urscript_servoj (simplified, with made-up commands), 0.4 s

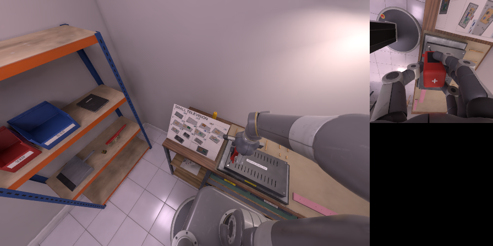R joints -9 -5 6 140 -16 47 -3, 384 73 1127, 8 -3 -100, 99 15 8, 35, tips 0 -27 175, 30 12 177, 0 31 178, -30 4 178. Torso joints 880. Base. Head 28 52. Camera 7 192 1742, 54 29 -79, 47 -88 0
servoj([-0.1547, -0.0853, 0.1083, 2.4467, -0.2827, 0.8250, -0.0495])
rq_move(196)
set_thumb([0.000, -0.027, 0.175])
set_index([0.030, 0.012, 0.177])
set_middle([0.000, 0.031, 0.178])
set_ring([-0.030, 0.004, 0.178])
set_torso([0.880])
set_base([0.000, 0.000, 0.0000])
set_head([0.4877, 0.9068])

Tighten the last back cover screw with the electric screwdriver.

servoj([-0.1540, -0.0795, 0.1081, 2.4562, -0.2789, 0.8064, -0.0435])
rq_move(221)
set_thumb([0.000, -0.004, 0.166])
set_index([0.030, 0.006, 0.175])
set_middle([0.000, 0.001, 0.166])
set_ring([-0.030, 0.003, 0.177])
set_base([0.000, 0.000, -0.0001])
set_head([0.4853, 0.9066])
